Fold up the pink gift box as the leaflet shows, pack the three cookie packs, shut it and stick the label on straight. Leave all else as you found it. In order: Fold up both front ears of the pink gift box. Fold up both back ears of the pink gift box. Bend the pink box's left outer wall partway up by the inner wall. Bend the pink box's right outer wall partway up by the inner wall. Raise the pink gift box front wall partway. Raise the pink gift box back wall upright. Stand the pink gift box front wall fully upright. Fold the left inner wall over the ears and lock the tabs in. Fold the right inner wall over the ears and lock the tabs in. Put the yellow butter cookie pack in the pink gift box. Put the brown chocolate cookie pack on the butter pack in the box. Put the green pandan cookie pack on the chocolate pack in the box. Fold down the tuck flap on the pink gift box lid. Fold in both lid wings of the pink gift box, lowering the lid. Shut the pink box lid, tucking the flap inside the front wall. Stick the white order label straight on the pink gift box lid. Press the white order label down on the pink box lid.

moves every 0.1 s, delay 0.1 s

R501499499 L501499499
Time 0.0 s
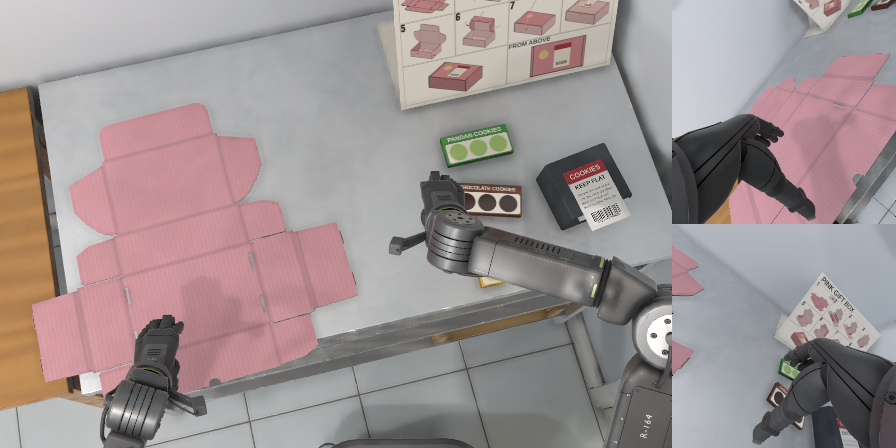C573 R540805350500600500499500600081t513490603i518589604m503590605r489590602l476588586e609750294 L438820295500600500501500400081t513510603i518411604m503410605r489410602l476412586e417808207

Lm500501500
Li498500500m500516499r500509501l500502501
Li497500500m500537488r500536496l502520506
Li496500500m501547468r502554473l505545497
Li497500500m502535463r502544457l506551473
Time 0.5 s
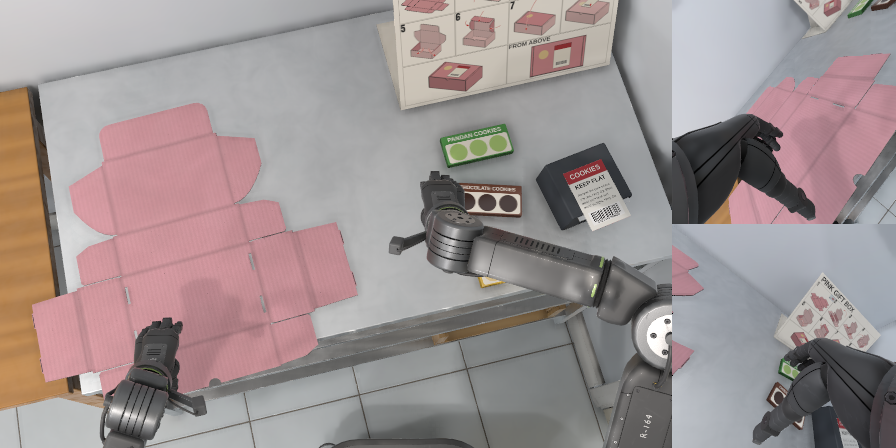C573 R540805350500600500499500600081t513490603i518589604m503590605r489590602l476588586e609750294 L438820295500600500501500400073t513510603i515411604m503438599r489434602l477425591e417808207

Lr502520462l504533460
hold
Lm500501494l500500488
Lr500500498l500499496
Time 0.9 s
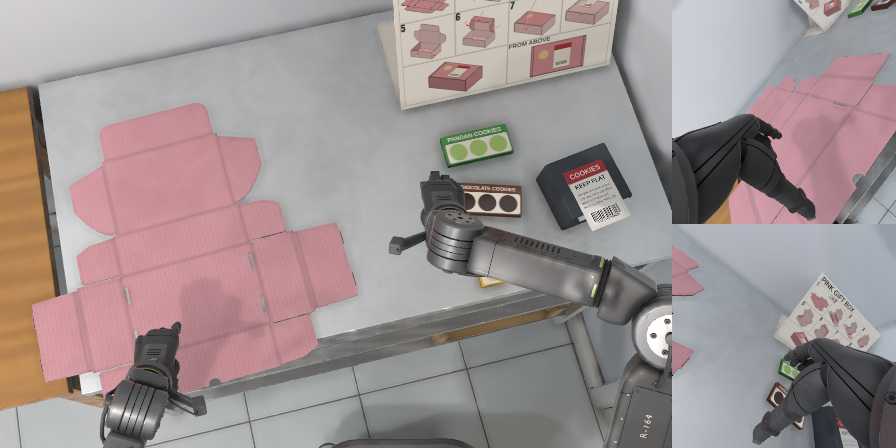C573 R540805350500600500499500600081t513490603i518589604m503590605r489590602l476588586e609750294 L438820295500600500501500400060t513511603i513412604m505463566r491467559l482468553e417808207

Rm500499500 Lm500500497r500500498l500500498
Ri498500500m500484499r500491501l500498501
Ri496500500m500463488r500464495l502480506 Lr500500498
Ri496500500m501453468r502446473l505455497
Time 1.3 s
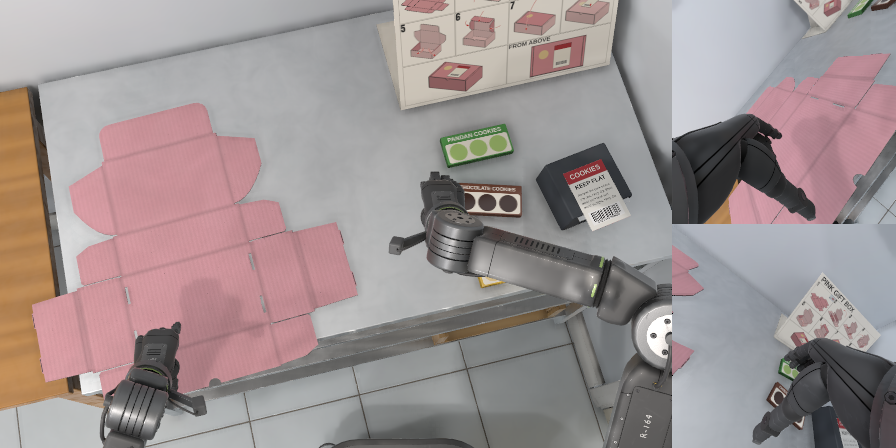C573 R540805350500600500499500600081t513490603i517589604m503580605r489584603l476586587e609750294 L438820295500600500501500400060t513511603i513412604m505464563r491467557l482468551e417808207

Ri497500500m502465463r502457456l506449473
Rl503468461
Rl502489471
Rm500499494l501499488
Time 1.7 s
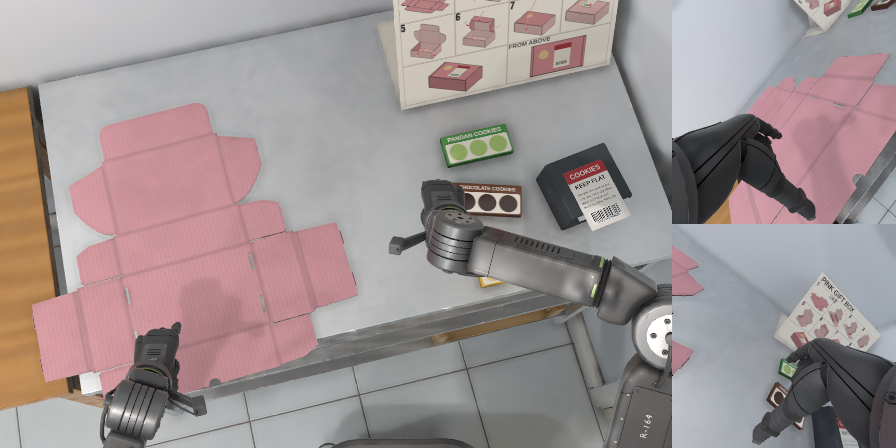C573 R540805350500600500499500600061t513490603i513589604m505537568r491533561l482532559e609750294 L438820295500600500501500400060t513511603i513412604m505464563r491467556l482468550e417808207

Rr500500496l501500495 Li500501500
R501495499t500506501i500495501m500500497l500501496 L501495499t500494501i500506501
R501488499t500509500i500490498 L501488499t500491500i499511496e497489501
R501486499t500512495i500487493 L501486499t500488495i500511491e497487501
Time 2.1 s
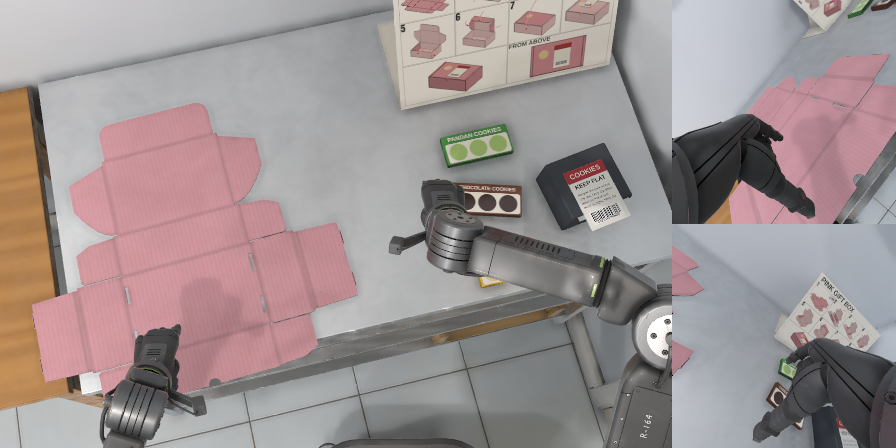C573 R540804350500600500499500600056t513493604i513585605m505537563r491533556l482533551e609750294 L438819295500600500501500400054t513507604i513418606m505464563r491467556l482468550e417808207

Rt500513488i500487486 L502490499t500487488i500508488
Rt500511487i500489489 Lt500489488i500508489
R501499499t500511491i500490494 Lt500489491i500510494
Rt500508497i500497499 Lt500492497i500503499
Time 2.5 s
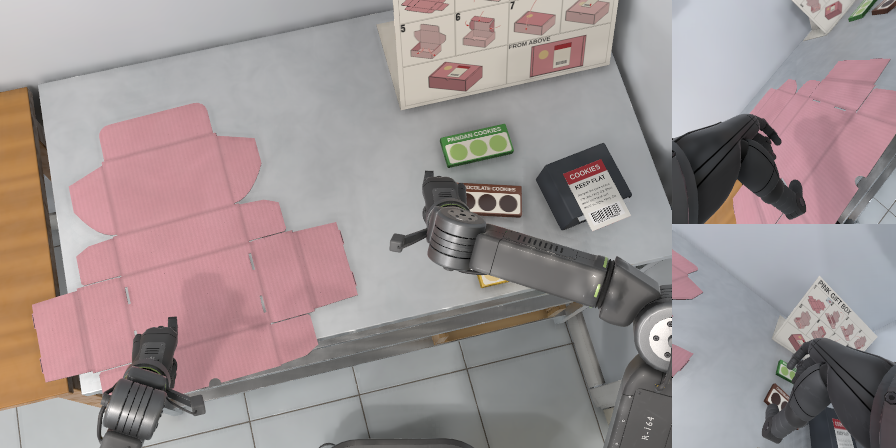C573 R540801350500600500499500600031t513509593i513568592m505537563r491533556l482533550e609749293 L438816295500600500501500400031t513491593i513431593m505464563r491467556l482468550e416804208

Rt500506498i501494498m500500499r500501498l500500499 Li501505498m500500499r500499498l500499499
Rt500502500i500497500r500500499l501500500 Lt501497499i501503499r500499499
Rt501503499 Lt500497499i501505498
R502499498t501502500i500499501r500500501l500500501 L501498498t501488496i502512496m500500498r500500499l501500499
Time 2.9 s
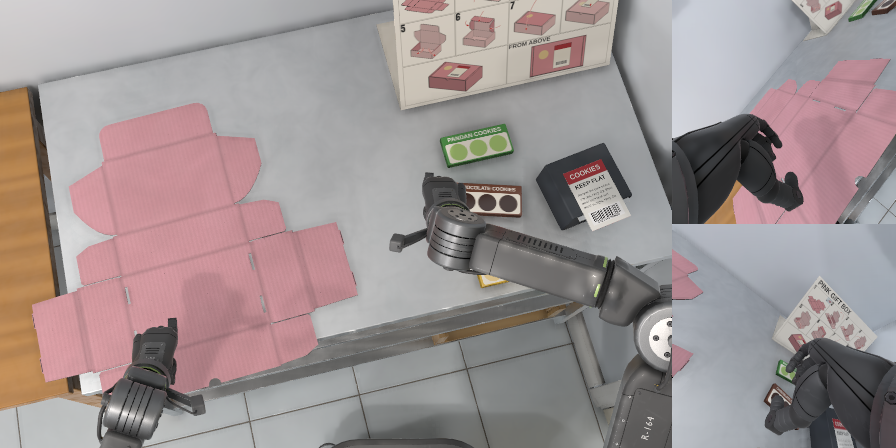C573 R540801350500600500499500600021t513515591i514562591m505537562r491534555l482533550e609749293 L438816295500600500501500400021t513484591i514437591m505463562r492466555l482467549e416804208

Rt500502499i501495499r500501500l500500499 Lt500501500i500501501m500500501r500500501l501500501
Rt500510497i502487495m500500498r500500498l500500498 Lt501500500i500502500m500500501
Rt500501500i500498500m500500501r501500500l501500500 Lt500504501i499495502r500500501
Rt500498501i499505502m500500501r500500501l500500501
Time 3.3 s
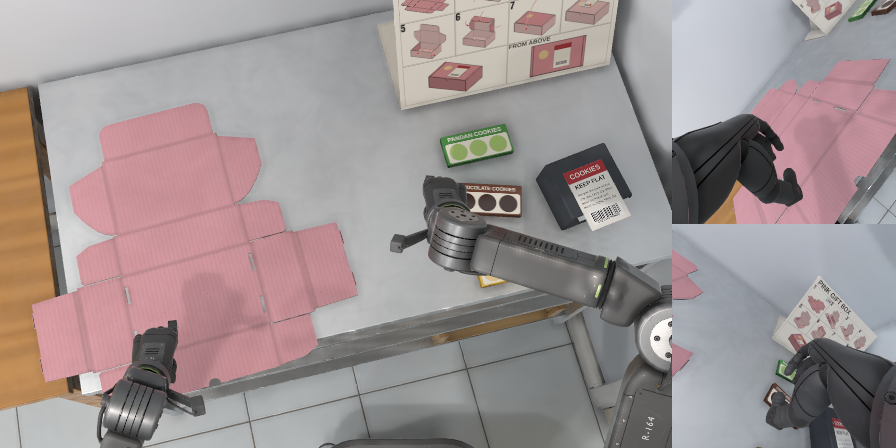C573 R540801350500600500499500600011t514522589i515554589m505537561r492534554l482533549e609749293 L438816295500600500501500400016t514481590i514442591m505464562r492466556l482467550e416804208

R501499499
hold
R501496499i500501500 L501496499i500499500e499495498
R501491499e500493500 L501491499e500490499
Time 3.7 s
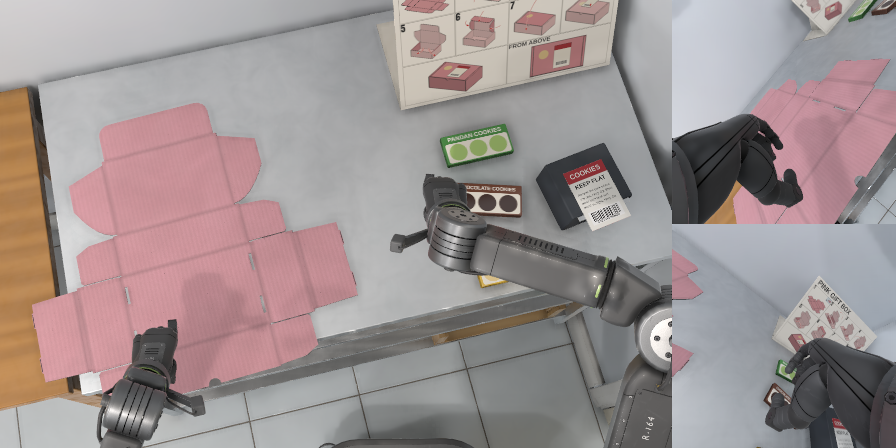C573 R540801350500600500499500600019t513518590i514561592m505537562r492534556l482533550e609749293 L438816295500600500501500400018t514482590i514439591m505463562r492466556l482467550e416804208

R501485499e500486500 L501485499e500484500
R501479499e500479500 L501479499e500479500
R501474499e500476500 L501474499e500475501
R501469499e500473499 L501469499e499473502
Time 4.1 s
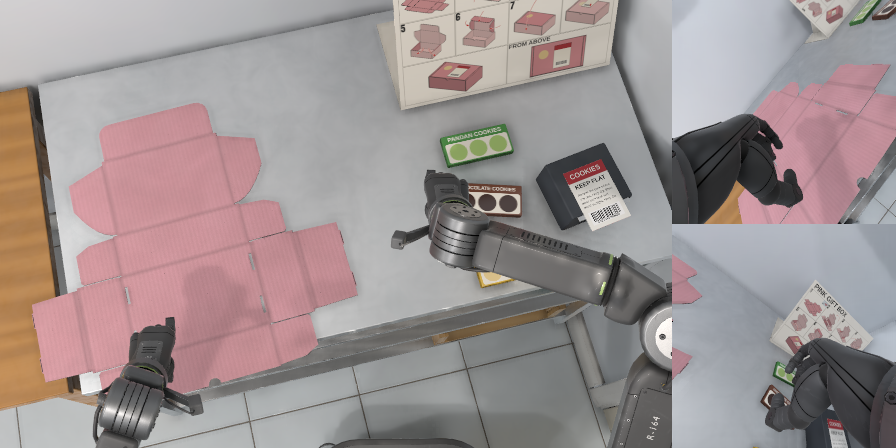C573 R540796350500600500499500600019t513518590i514561592m505537562r492534556l482533550e609745293 L438811295500600500501500400018t514482590i514439591m505463562r492466556l482467550e416800207

R501469499e500473499 L501468499e499473503
R501470499e500473499 L501469499e499473502
R501472498e500474500 L501471499e500473501
R501473498e500474500 L501473499e500473500
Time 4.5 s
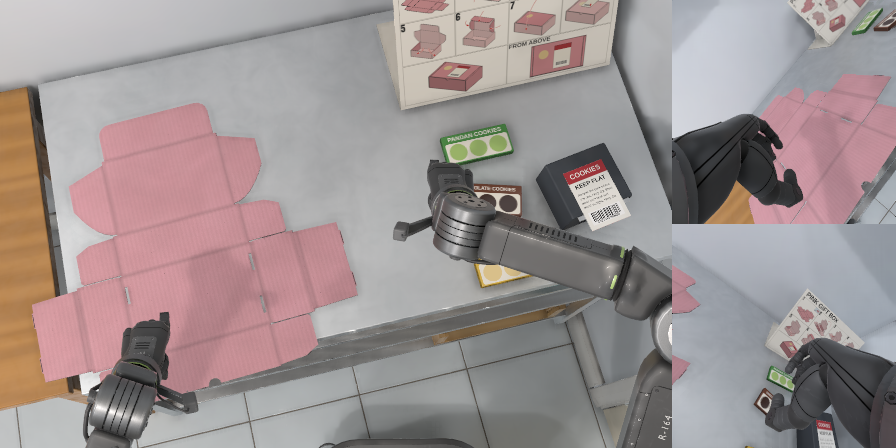C573 R540785350500600500499500600019t513518590i514561592m505537562r492534556l482533550e609735293 L438800295500600500501500400018t514482590i514439591m505463562r492466556l482467550e416790208

R501475499e500475501 L501475499e500475500
R501474499e499475501 L501474499e500475500
R501473499e499474500 L501473499e500474500
R501474499e500474500 L501473499e500474500
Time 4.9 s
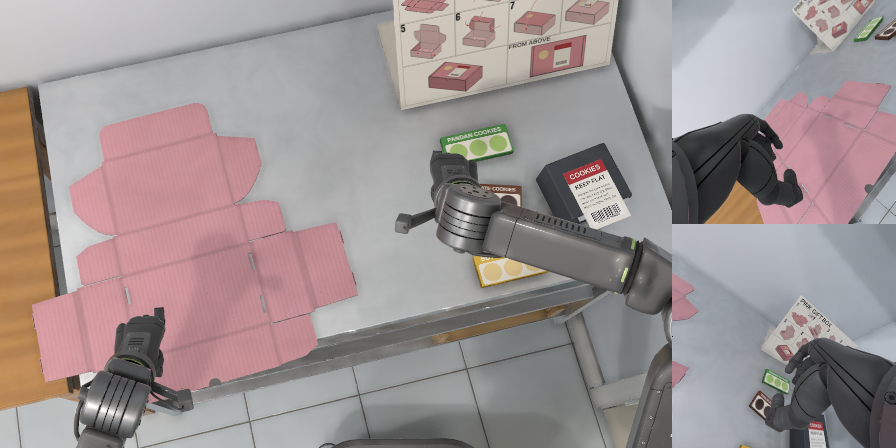C573 R540776350500600500499500600019t513518590i514561592m505537562r492534556l482533550e609726293 L438791295500600500501500400018t514482590i514439591m505463562r492466556l482467550e416781208

R502474499e500474500 L501473498e500474500
R502474499e500475500 L501473499e500474500
R501474499e500476501 L501474499e500475500
R501473499e499475501 L501473499e500474501
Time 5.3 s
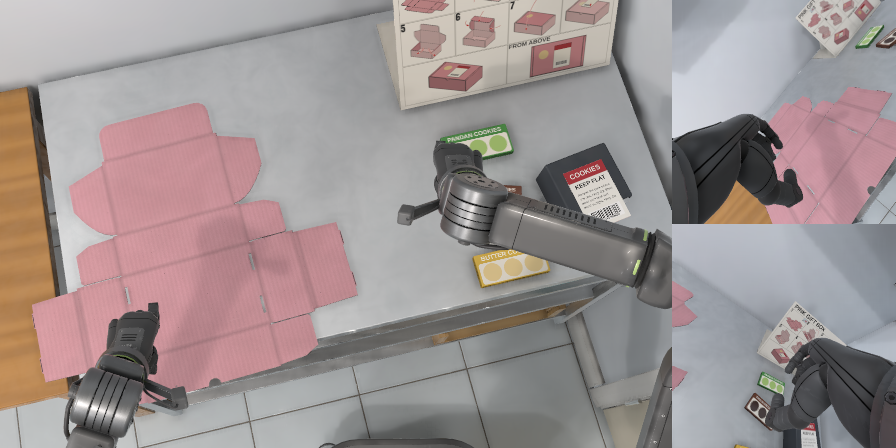C573 R540767350500600500499500600019t513518590i514561592m505537562r492534556l482533550e609717293 L438782295500600500501500400018t514482590i514439591m505463562r492466556l482467550e416772208

R501474499e499474501 L501474499e500474500
R501473498e499473500 L501473499e500473500
R501472498e499473500 L501472499e500473500
R501472499e499474500 L501472499e500473500
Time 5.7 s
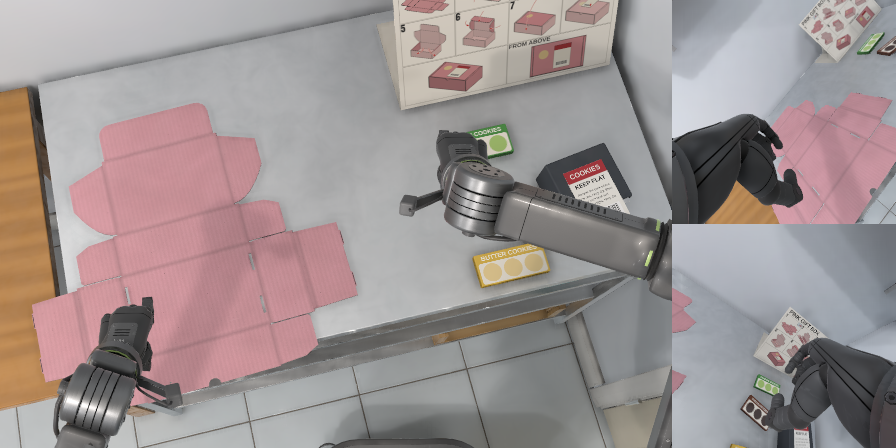C573 R540758350500600500499500600019t513518590i514561592m505537562r492534556l482533550e609708293 L438773295500600500501500400018t514482590i514439591m505463562r492466556l482467550e416763208

R501473499e499475501 L502473499e500474500
R501476499e499475501 L502476499e500474499
R501479499e500476501 L501479499e501475498
R502484499e500481501 L501484498e501480497
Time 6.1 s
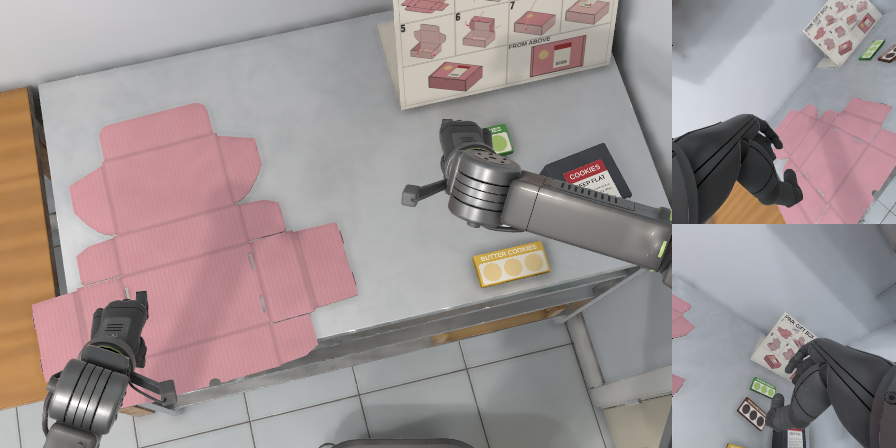C573 R540749350500600500499500600019t513518590i514561592m505537562r492534556l482533550e609699293 L438764295500600500501500400018t514482590i514439591m505463562r492466556l482467550e416754208

R502490498e500489501 L501490498e501488498
hold
R501498499
hold
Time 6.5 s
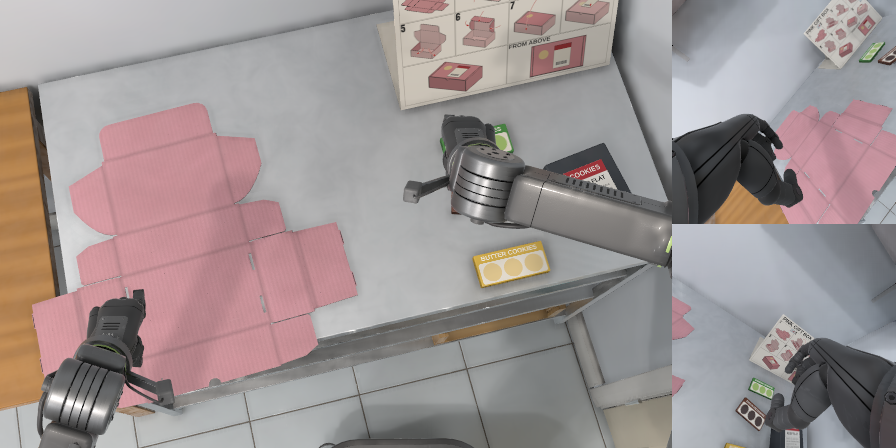C573 R540746349500600500499500600019t513518590i514561592m505537562r492534556l482533550e609694293 L438761295500600500501500400018t514482590i514439591m505463562r492466556l482467550e416748207

L501498499
hold
hold
B501503502
B504512507
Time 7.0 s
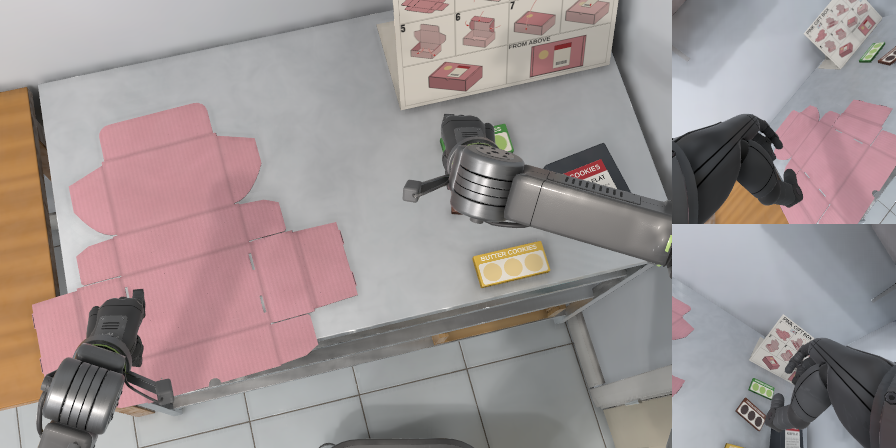C573 R540746350500600500499500600019t513518590i514561592m505537562r492534556l482533550e609694293 L438761295500600500501500400018t514482590i514439591m505463562r492466556l482467550e416748207

B509523513
B513534520
B516543525
B518550529
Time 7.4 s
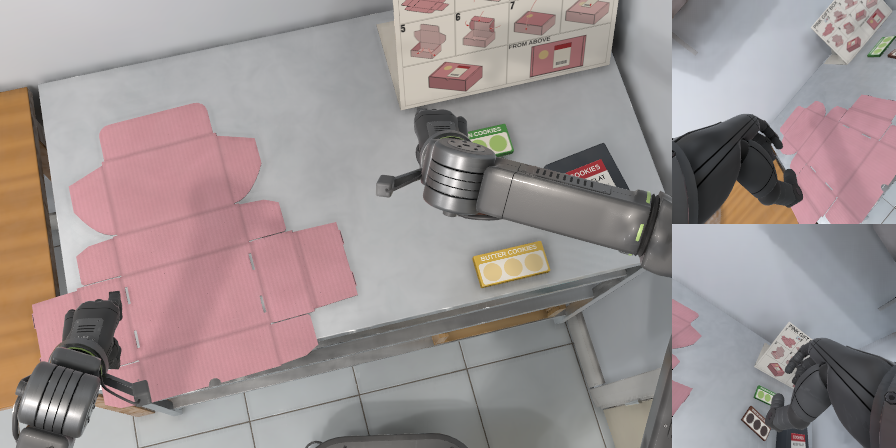C573 R528746352500600500496500600019t513518590i514561592m505537562r492534556l482533550e597694299 L428760294500600500504500400018t514482590i514439591m505463562r492466556l482467550e408748206

B520554532
B520556533
B519555532
B518551530
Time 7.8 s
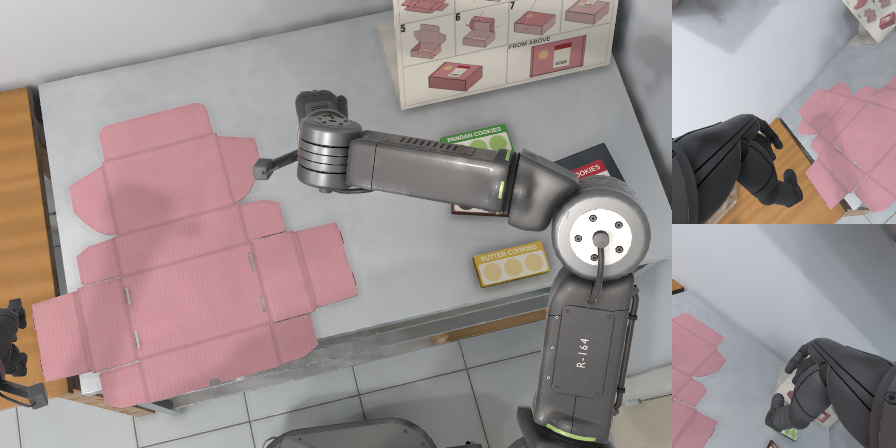C573 R490746359500600500486500599019t513518590i514561592m505537562r492534556l482533550e566694311 L396761291500600500514500401018t514482590i514439591m505463562r492466556l482467550e386748201

B516544526
B513535521
B509525515
B506514509
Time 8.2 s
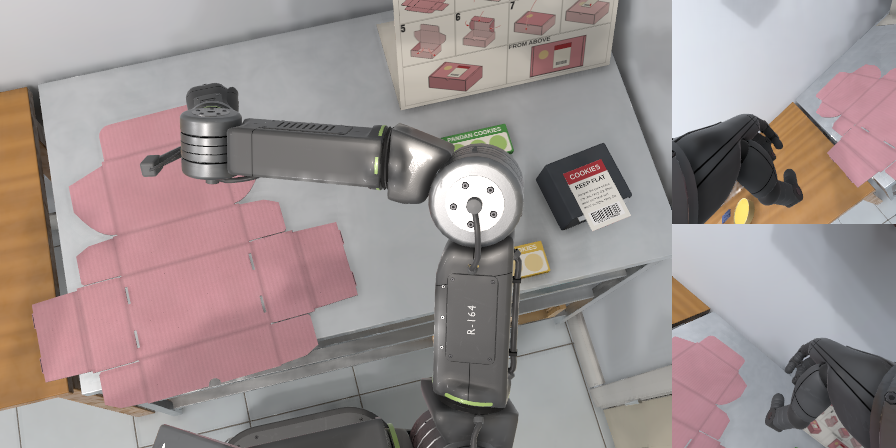C573 R458746360501600500478500598019t513518590i514561592m505537562r492534556l482533550e539693319 L370761286501600500521500402018t514482590i514439591m505463562r492466556l482467550e368748195

hold
hold
hold
hold
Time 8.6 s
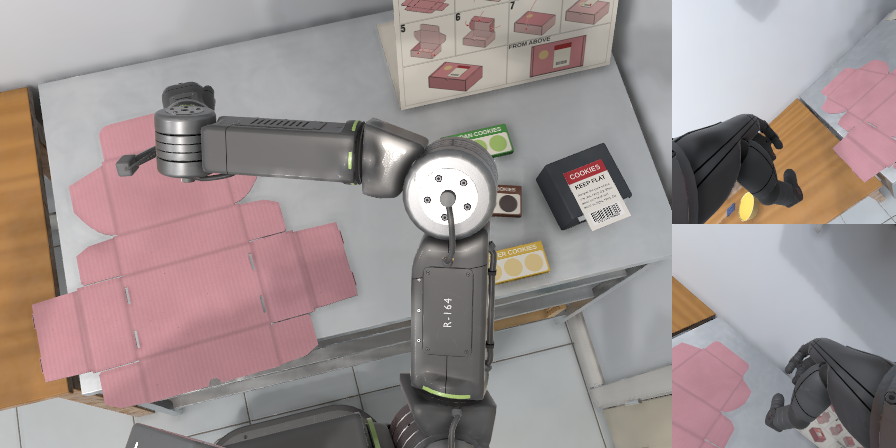C573 R454746361500600500477500597019t513518590i514561592m505537562r492534556l482533550e534694321 L367760284500600500523500403018t514482590i514439591m505463562r492466556l482467550e364748194

hold
hold
hold
hold
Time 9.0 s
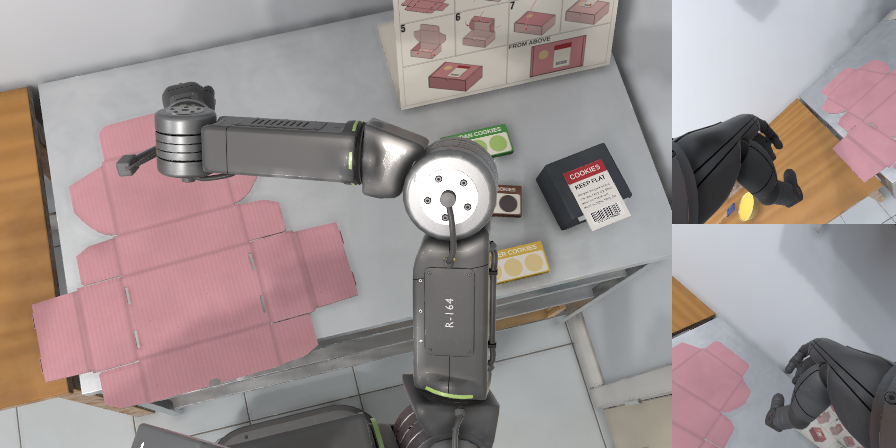C573 R453746360500600500477500597019t513518590i514561592m505537562r492534556l482533550e533694321 L366761284500600500523500403018t514482590i514439591m505463562r492466556l482467550e365748194

hold
hold
hold
hold
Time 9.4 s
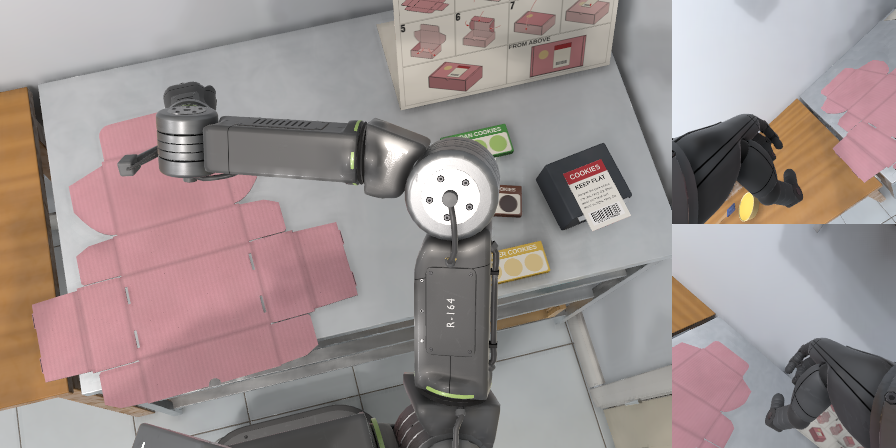C573 R453746361500600500477500597019t513518590i514561592m505537562r492534556l482533550e533694321 L367760284500600500523500403018t514482590i514439591m505463562r492466556l482467550e365748194

L501500499
L502504499499503500500
L503514500498508499500
L504526501496515498500e501510501
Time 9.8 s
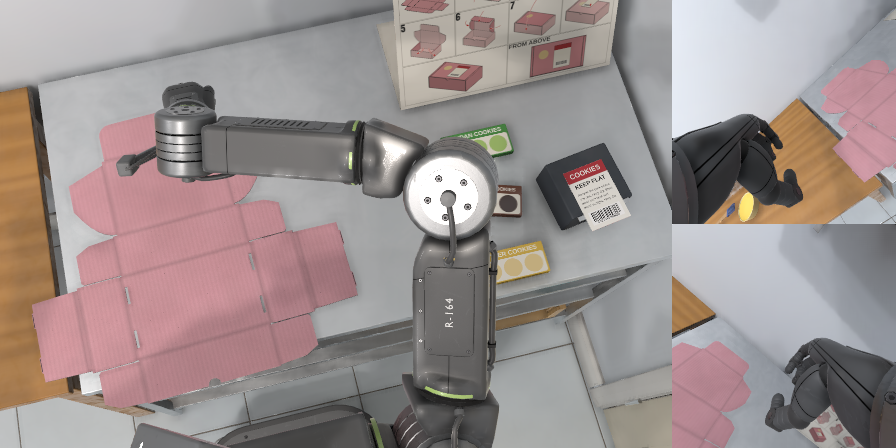C573 R453746361500600500477500597019t513518590i514561592m505537562r492534556l482533550e533694321 L366761284500600500522499402018t514482590i514439591m505463562r492466556l482467550e365748194

L506540501496521498500e504516500
L510551502497527497500e505520501
L515561502498532496500e506523501
L521569502501535495500e507526502
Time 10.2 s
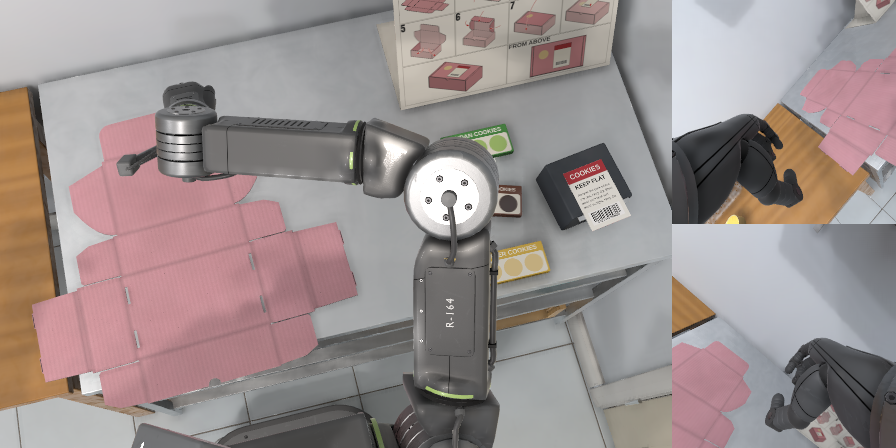C573 R453746361500600500477500597019t513518590i514561592m505537562r492534556l482533550e533693321 L368773285502600495499495400018t514482590i514439591m505463562r492466556l482467550e366753194

L528574501504537494500e508528503
L535575500508537494500e510529503
L541573499511536494500e511529504
L545569499513533494500e511528505
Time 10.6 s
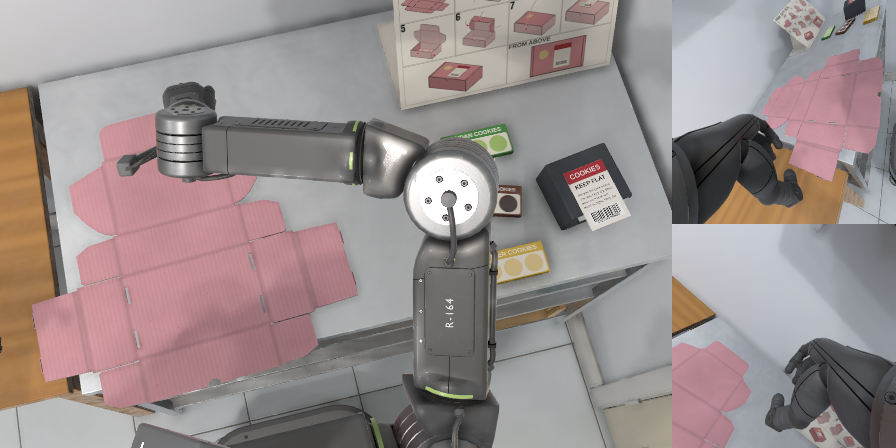C573 R453746361500600500477500597019t513518590i514561592m505537562r492534556l482533550e533694321 L376799286507600495457499410018t514482590i514439591m505463562r492466556l482467550e368762195

L546561498513528495500e510525506
L543551497512523496500e509521506
L537540496510518497500e508517505
L528528496508513497500e506512504
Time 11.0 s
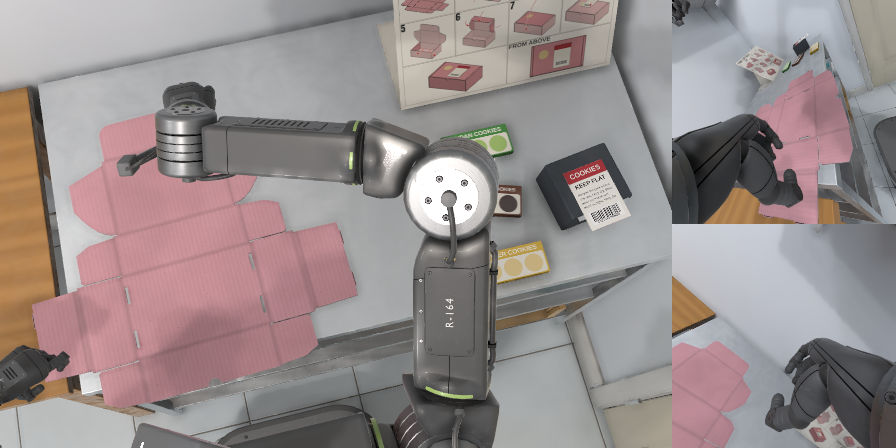C573 R453746361500600500477500597019t513518590i514561592m505537562r492534556l482533550e533694321 L392821286513599507428514432018t514482590i514439591m505463562r492466556l482467550e372771196

L517516497505508498500
hold
L503501499501501500500
hold
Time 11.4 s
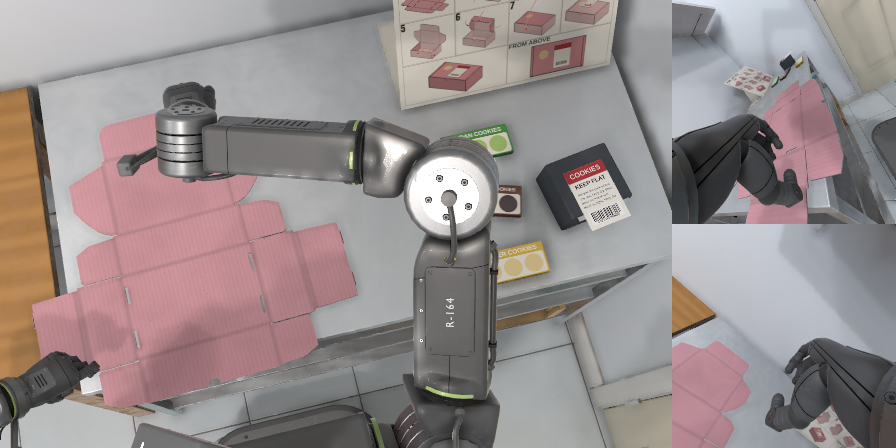C573 R453746361500600500477500597019t513518590i514561592m505537562r492534556l482533550e533693321 L399829286517598512421521442018t514482590i514439591m505463562r492466556l482467550e374774197

hold
hold
R499503496498500502500
R493510490493500506500
R484518481486501511500
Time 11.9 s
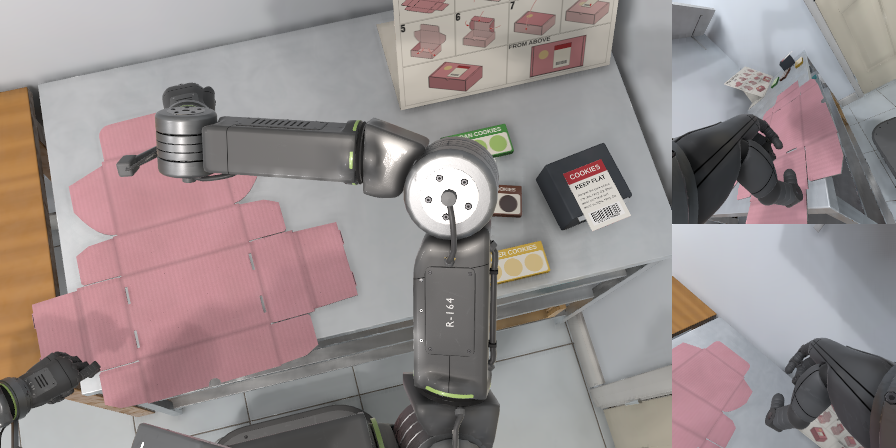C573 R453746360499600499477501597019t513518590i514561592m505537562r492534556l482533550e533694321 L399829286517598512421521442018t514482590i514439591m505463562r492466556l482467550e374774197

R476525472478502517500
R468528462469503523500
R463528453461506528500e502539518
R459522445453510532500e503545518
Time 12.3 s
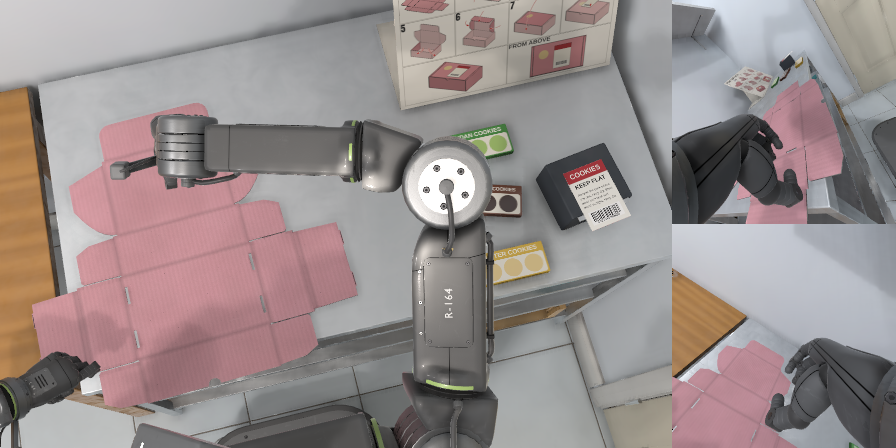C573 R443755349479593471477524594019t513518590i514561592m505537562r492534556l482533550e533701325 L399829286517598512421521442018t514482590i514439591m505463562r492466556l482467550e374774197

R456512442444515534500e504554518
R457499446435519536500e506565517
R461485457427524536500
R470474474420528535500
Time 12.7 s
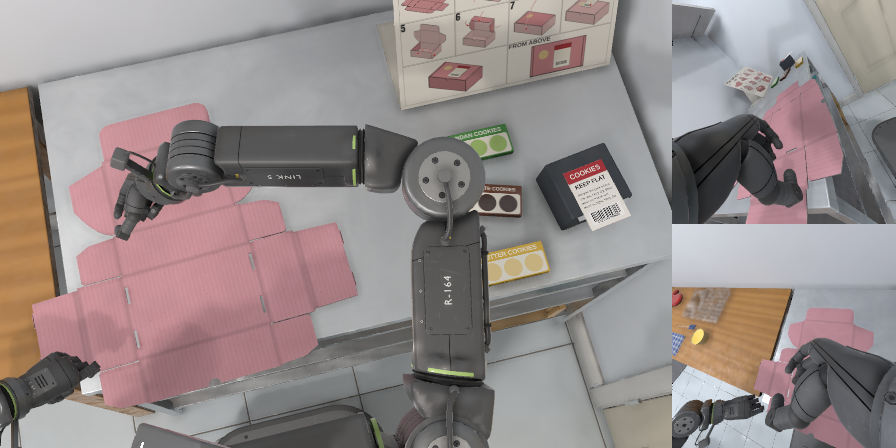C573 R426757328440541431473571565019t514518590i514561592m505537562r492534556l482533550e534718331 L399829286517598512421521442018t514482590i514439591m505463562r492466556l482467550e374774197

R484465492416529534500
R501463514413530533500e524586491
R519471537412531530500e528584482
R535491557411533526500e532583472
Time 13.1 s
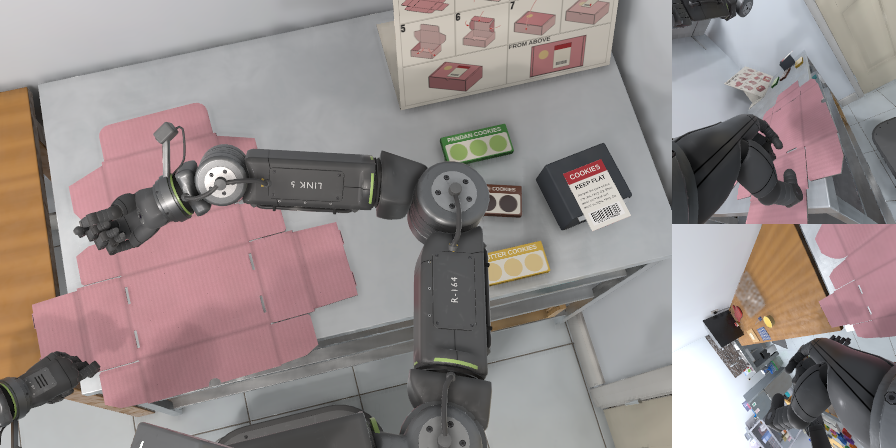C573 R420742327421452463451587492019t514518590i514561592m505537562r492534556l482533550e539745332 L399829286517598512421521442018t514482590i514439591m505463562r492466556l482467550e374774197

R549518570410533521500e534581463
R561549571409533516500
R568576561410531511500e537568447
R573598542412529507500e537559441
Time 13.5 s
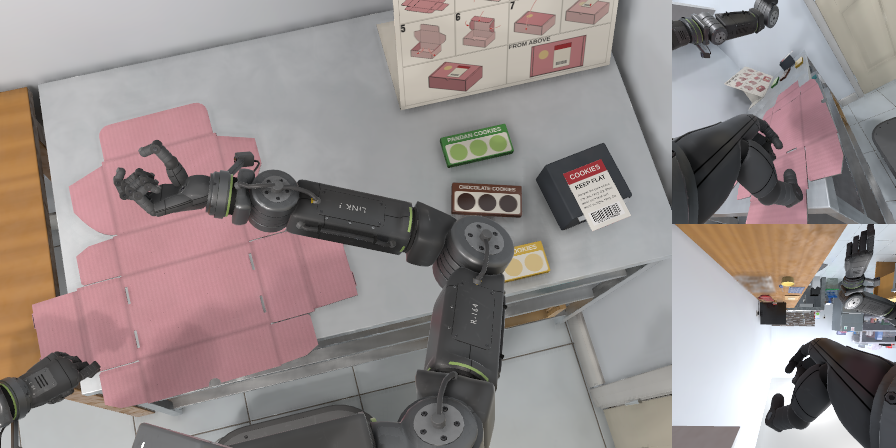C573 R436749354438446557422534448019t514518590i514561592m505537562r492534556l482533550e551771322 L399829286517598512421521442018t514482590i514439591m505463562r492466556l482467550e374774197

R574611518416525503500e536549438
R572614493419521500500e536538436
R568609470424517498500e534528438
R562598451430513497500e532519440
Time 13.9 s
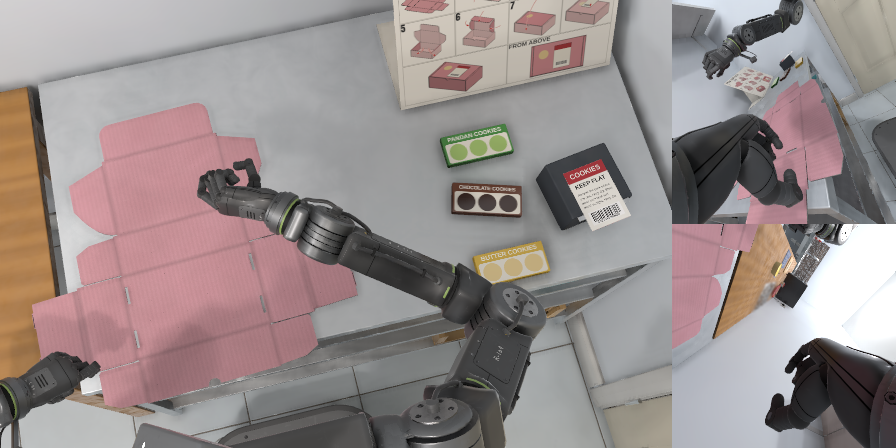C573 R462789361462526589408485465019t514518590i514561592m505537562r492534556l482533550e564789302 L399829286517598512421521442018t514482590i514439591m505463562r492466556l482467550e374774197

R556583437436510496500e530512445
R550566430442507495500e527505450
R544550429449504495500e524500457
R537536433456502495500e521497463
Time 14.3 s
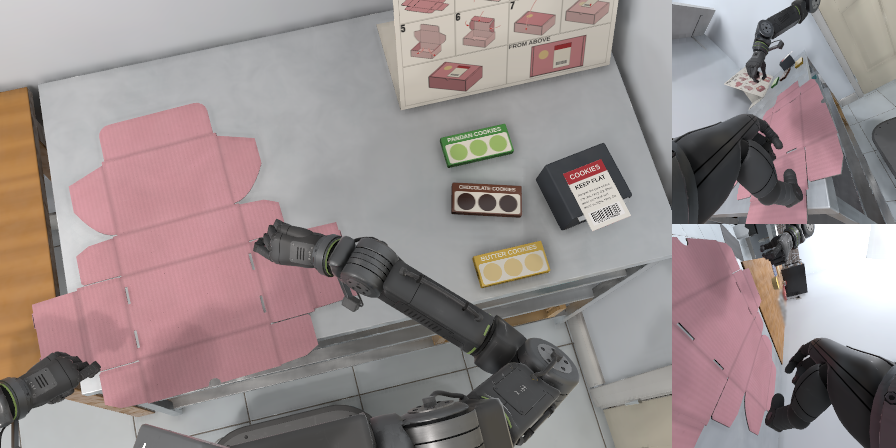C573 R481819339473583550404473493019t514518590i514561592m505537562r492534556l482533550e576794282 L399829286517598512421521442018t514482590i514439591m505463562r492466556l482467550e374774197

R530524440463501496500e517495470
R524515449470500497500e513495476
R518509461477500498500e510495483
R512505474485499498500e507497489
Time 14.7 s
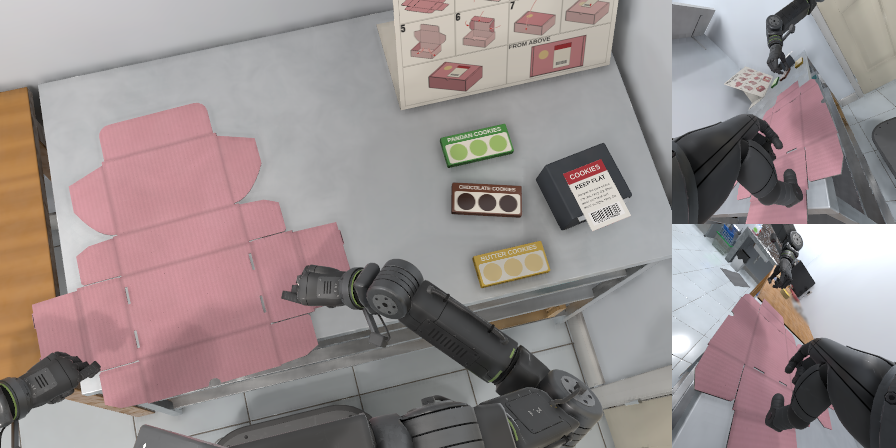C573 R492828318478597511403477505019t514518590i514561592m505537562r492534556l482533550e582793271 L399829286517598512421521442018t514482590i514439591m505463562r492466556l482467550e374774197

R506502485
hold
R501500498
hold
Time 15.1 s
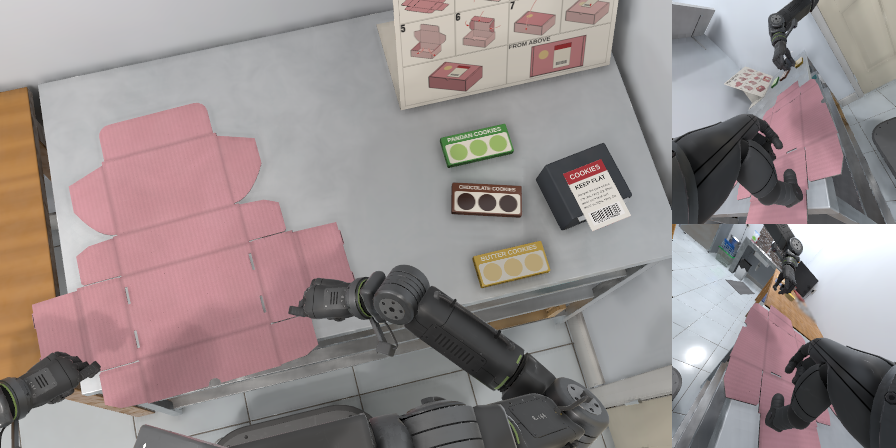C573 R494829313479598502402479506019t514518590i514561592m505537562r492534556l482533550e584792268 L399829286517598512421521442018t514482590i514439591m505463562r492466556l482467550e374774197

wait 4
R500500500
hold
hold
hold
R496521498 L505521501
R493540497499500500500 L509541502
R492545496 L509545502
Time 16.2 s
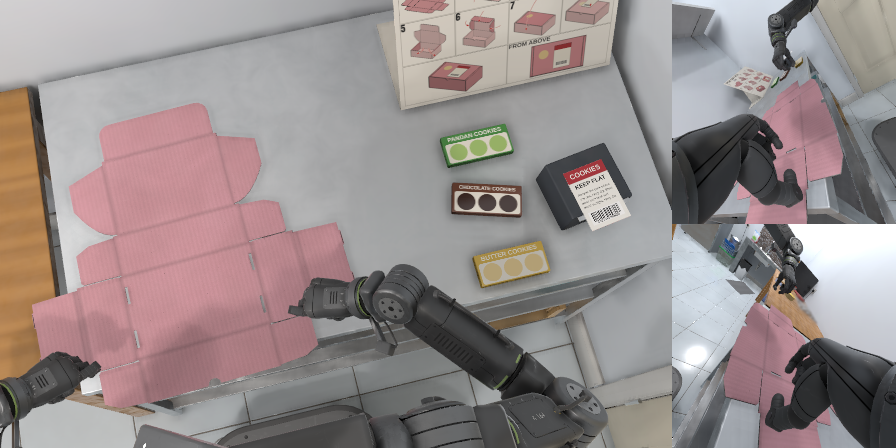C573 R494831313479598502402479506019t514518590i514561592m505537562r492534556l482533550e583792268 L400831286517598512421521442018t514482590i514439591m505463562r492466556l482467550e374775198

R494535497 L507534501
R496525498 L505525500
R498520498 L504520500
R499513499 L503513500
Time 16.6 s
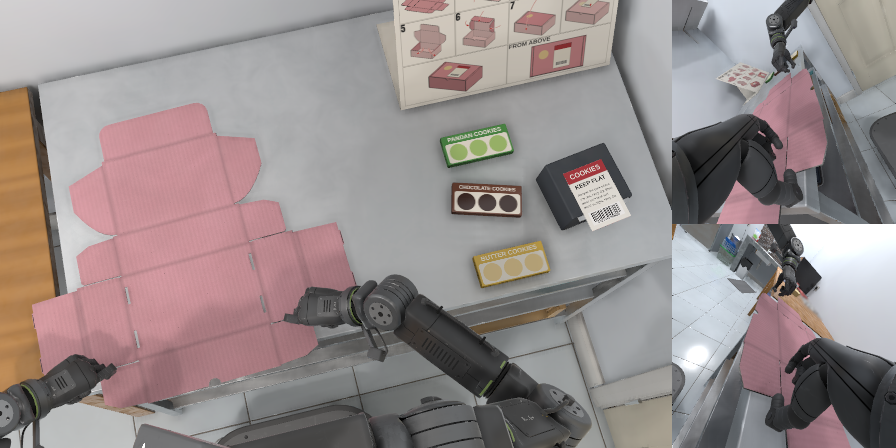C573 R491843312479598501402479507019t514518590i514561592m505537562r492534556l482533550e579796266 L402843286517598512421521442018t514482590i514439591m505463562r492466556l482467550e378782200

hold
R500502499
hold
hold
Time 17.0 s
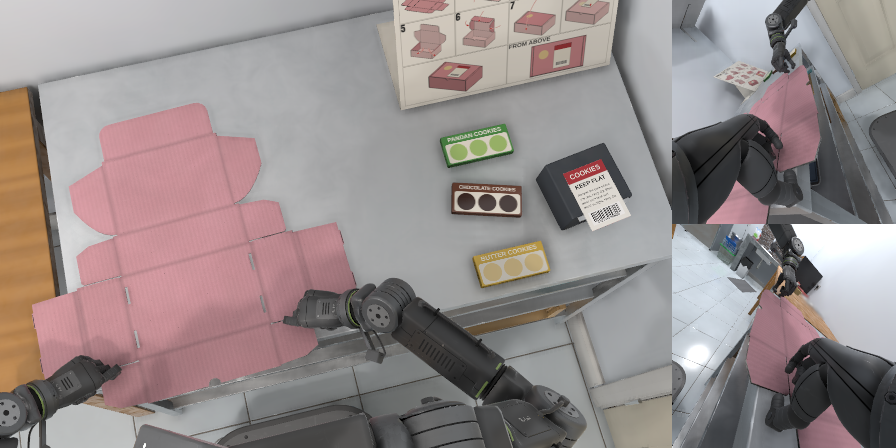C573 R491848312479598501402479507019t514518590i514561592m505537562r492534556l482533550e578797266 L403848287517598512421521442018t514482590i514439591m505463562r492466556l482467550e379784201

hold
hold
L500500500
hold
L500500500
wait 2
L500500499
R501501500 L500501499
R501502500 L500502499
R501503500 L501503500
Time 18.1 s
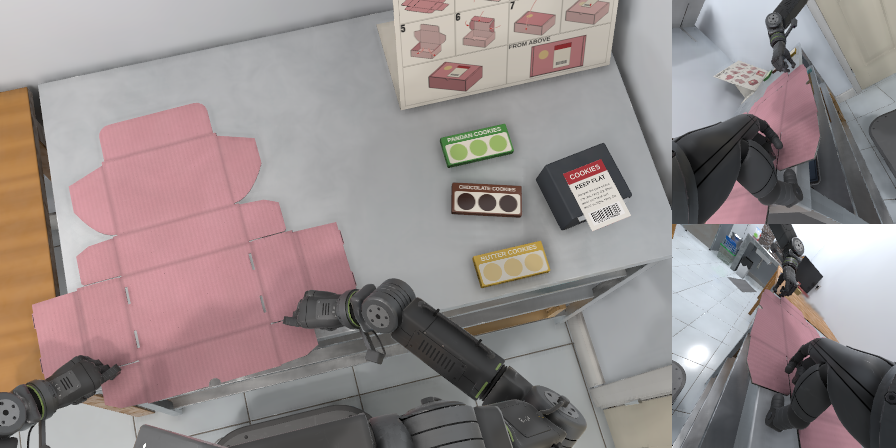C573 R491848312480598501402480507019t514518590i514561592m505537562r492534556l482533550e578797265 L402848287517598512421521442018t514482590i514439591m505463562r492466556l482467550e379784201

R500503499500501501500 L501503500
R500503499 L501503500
R500503499 L501503499
R501503500501500500500 L501503499
